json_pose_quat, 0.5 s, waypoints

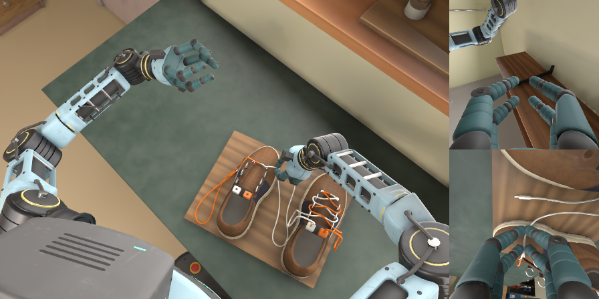R 482 -69 91, -4 34 -94, -96 -26 -5, 0, tips 19 -5 132, 19 7 133, -19 8 134, -19 -8 133. L 509 157 402, 16 -91 38, 98 18 0, 15, tips 19 16 131, 19 -16 131, -19 -16 131, -19 16 131. Base. Camera 149 -127 1025, 31 23 -92, 48 -88 -6
{"right": {"position": [0.482, -0.069, 0.091], "rotation": [0.124, -0.785, 0.595, 0.122], "gripper": 0.000, "thumb": [0.019, -0.005, 0.132], "index": [0.019, 0.007, 0.133], "middle": [-0.019, 0.008, 0.134], "ring": [-0.019, -0.008, 0.133]}, "left": {"position": [0.509, 0.157, 0.402], "rotation": [0.637, 0.357, 0.428, -0.533], "gripper": 0.015, "thumb": [0.019, 0.016, 0.131], "index": [0.019, -0.016, 0.131], "middle": [-0.019, -0.016, 0.131], "ring": [-0.019, 0.016, 0.131]}, "base": [0.000, 0.000, 0.000]}

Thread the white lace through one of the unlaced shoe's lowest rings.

{"right": {"position": [0.490, -0.053, 0.106], "rotation": [0.289, -0.856, 0.411, 0.124], "thumb": [0.019, 0.001, 0.130], "index": [0.019, -0.002, 0.129], "middle": [-0.019, -0.001, 0.130], "ring": [-0.019, 0.002, 0.129]}, "left": {"position": [0.509, 0.156, 0.402]}}
